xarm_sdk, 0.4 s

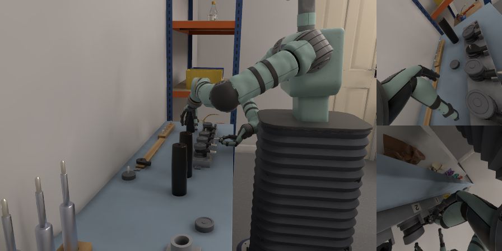R 326 -72 52, 99 12 1, -10 90 -42, 1, tips 13 33 104, 18 44 105, 3 50 105. L 461 -10 128, 0 0 -100, -65 76 0, 81, tips 13 8 104, 18 -87 105, 4 -87 106. Base. Camera 283 1220 451, 14 -96 -25, -99 -15 1
right.set_servo_cartesian([325.9, -72.0, 52.0, -88.3, 64.9, -81.6])
right.set_gripper_position(12)
right.move_thumb(13.0, 33.3, 103.6)
right.move_index(17.9, 44.3, 104.6)
right.move_middle(2.8, 49.7, 104.7)
left.set_servo_cartesian([460.6, -9.9, 127.5, -180.0, 0.0, -139.6])
left.set_gripper_position(850)
left.move_thumb(12.8, 8.3, 103.9)
left.move_index(18.2, -86.6, 105.1)
left.move_middle(3.6, -86.9, 105.7)
base.move(0.0, 0.0, 0.0)

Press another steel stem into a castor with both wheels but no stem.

right.set_servo_cartesian([343.7, -72.7, 51.1, -88.4, 64.9, -81.7])
right.set_gripper_position(6)
right.move_thumb(13.1, 38.1, 102.2)
right.move_index(17.5, 43.5, 104.1)
right.move_middle(3.2, 46.1, 103.1)
left.set_servo_cartesian([460.6, -10.0, 127.5, -179.9, 0.0, -139.7])
left.move_thumb(12.8, 8.6, 104.5)
left.move_index(18.1, -86.8, 105.3)
left.move_middle(3.7, -87.3, 105.7)
base.move(0.2, 0.1, 0.0)
